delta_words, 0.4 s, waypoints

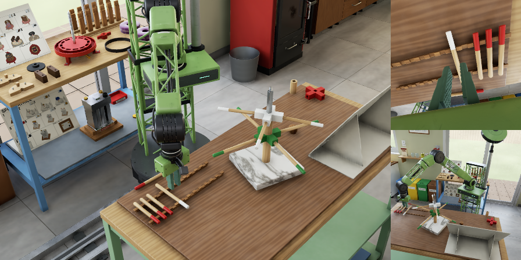R -109 1072 1181, 0 100 0, -72 0 -70, 18. Base. Camera 1972, -2 58 81, 100 4 0

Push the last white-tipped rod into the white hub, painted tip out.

R right 1 down 65 B500500500
